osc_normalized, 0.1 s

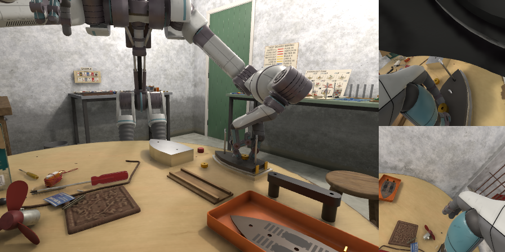R 613 -212 422, 0 0 -100, 100 0 0, 119, tips 21 -14 152, 30 130 154, 6 130 155. L 622 293 53, 0 0 -100, 41 91 0, 9, tips 23 -38 153, 24 -78 154, 9 -56 78. Base. Camera 1236 -55 291, -95 25 -21, 25 97 0

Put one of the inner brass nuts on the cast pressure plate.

[0.000, 0.000, 0.000, 0.000, 0.000, 0.000, -1.00, 0.000, 0.000, 0.000, 0.000, 0.000, 0.000, 0.000, 0.000, 0.000, 0.000, 0.000, 0.000, -0.004, -0.016, 0.080, 0.84, -0.001, 0.010, 0.004, 0.000, -0.007, 0.001, 0.000, 0.000, 0.000, 0.000, 0.000, 0.000]
